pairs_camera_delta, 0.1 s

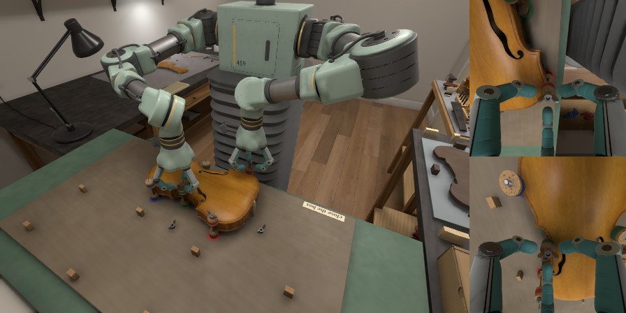R -152 84 660, 0 78 62, 94 -21 27, 38, tips 0 -26 133, 23 14 133, -23 13 132. L 47 31 725, 1 78 62, -3 -62 78, 38, tips 0 27 133, 23 -14 132, -24 -14 133. Base. Camera 1392, 0 -78 -62

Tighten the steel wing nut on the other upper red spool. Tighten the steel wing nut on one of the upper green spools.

R: position x=+0 y=+0 z=+0 rotation rx=-0.1 ry=-31.2 rz=-24.7 grip=-1 thumb thumb_x=+0 thumb_y=-1 thumb_z=+1 index index_x=+1 index_y=+1 index_z=+0 middle middle_x=+0 middle_y=+0 middle_z=+0 | L: position x=+0 y=+0 z=+0 rotation rx=-0.4 ry=-31.1 rz=-24.7 grip=-1 thumb thumb_x=+0 thumb_y=+0 thumb_z=+0 index index_x=+1 index_y=-1 index_z=+0 middle middle_x=+0 middle_y=+0 middle_z=+0 | base forward=+0 left=+0 turn_left=+0.0
